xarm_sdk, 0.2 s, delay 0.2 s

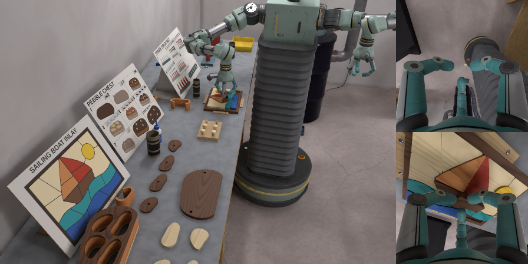R 399 -273 44, -2 2 -100, -100 -7 2, 24, tips 0 -20 132, 17 9 133, -18 9 132. L 358 359 224, 0 0 -100, 61 -79 0, 33, tips 0 24 133, 21 -12 133, -21 -13 133. Base. Camera 2134 83 981, -80 -23 -55, -28 96 0
right.set_servo_cartesian([398.6, -273.3, 43.8, 179.0, 1.3, -85.9])
right.set_gripper_position(143)
right.move_thumb(0.0, -19.9, 132.2)
right.move_index(17.3, 9.4, 132.6)
right.move_middle(-17.8, 9.4, 132.5)
left.set_servo_cartesian([358.4, 358.8, 223.8, -179.9, 0.0, 37.8])
left.set_gripper_position(196)
left.move_thumb(0.0, 24.4, 133.0)
left.move_index(21.1, -12.0, 132.7)
left.move_middle(-20.9, -12.7, 132.9)
base.move(0.0, 0.0, 0.0)

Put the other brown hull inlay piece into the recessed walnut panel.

right.set_servo_cartesian([398.4, -271.9, 31.4, 179.1, 1.3, -85.9])
right.set_gripper_position(52)
right.move_thumb(0.0, -19.2, 131.8)
right.move_index(13.5, 9.3, 130.7)
right.move_middle(-13.7, 7.5, 129.9)
left.set_servo_cartesian([358.2, 358.7, 224.1, -180.0, -0.1, 37.8])
left.set_gripper_position(199)
left.move_index(21.1, -12.1, 132.6)
left.move_middle(-21.1, -12.8, 133.0)
base.move(0.1, 0.0, 0.0)
